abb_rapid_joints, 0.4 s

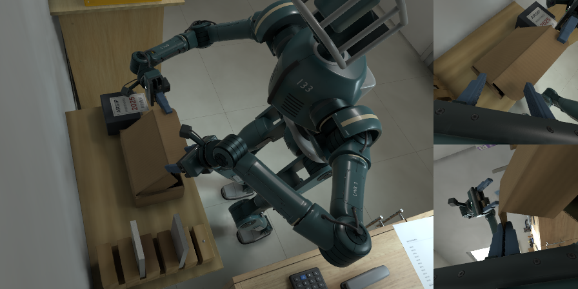R joints 44 37 -43 88 -40 69 14, 461 -58 173, -18 98 1, -5 0 -100, 2. L joints 106 55 -95 115 -83 58 4, 479 126 208, 36 -47 -81, -83 -55 -5, 69. Torso joints 348. Base. Camera 667 561 1036, -30 -46 -84, -93 32 16
T_ROB_R: MoveAbsJ [43.6,37.3,-43.1,87.7,-39.9,68.7,13.7], vmax, fine, tool0;
T_ROB_R: g_MoveTo 2.1;
T_ROB_L: MoveAbsJ [106.3,55.0,-95.5,114.8,-83.3,57.6,3.5], vmax, fine, tool0;
T_ROB_L: g_MoveTo 68.6;
Set_torso [348.0];
Set_base [0.0,0.0,0.0];

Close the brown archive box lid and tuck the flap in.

T_ROB_R: MoveAbsJ [42.1,36.7,-41.2,88.3,-45.1,69.6,-1.1], vmax, fine, tool0;
T_ROB_R: g_MoveTo 0.0;
T_ROB_L: MoveAbsJ [104.2,39.5,-93.9,99.4,-71.6,64.1,-14.9], vmax, fine, tool0;
Set_torso [349.0];
